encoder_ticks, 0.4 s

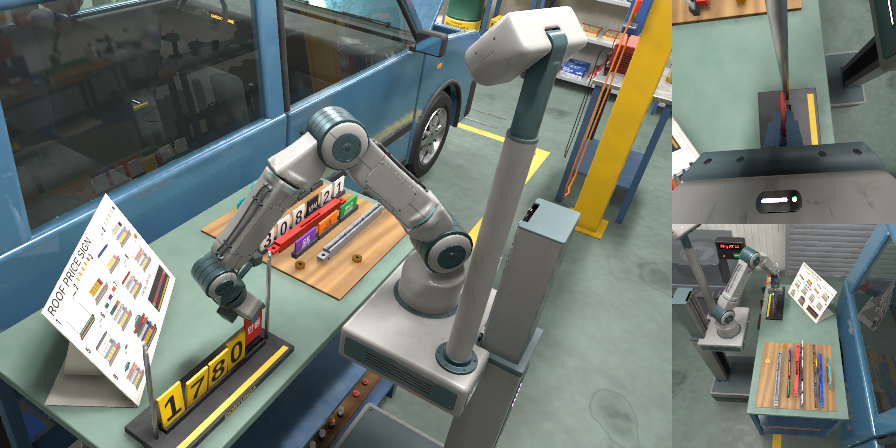R joints -48 39 7 105 -24 64 -19, 359 297 968, 0 -50 -86, -100 1 0, 5. Torso joints 600. Base. Camera -256 1067 1905, 40 -72 -56, -84 -53 9
1498,2496,2130,3238,1778,2779,1836,5,600,0,0,2048

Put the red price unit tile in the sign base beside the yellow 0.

1495,2498,2131,3248,1779,2768,1844,0,600,0,0,2048
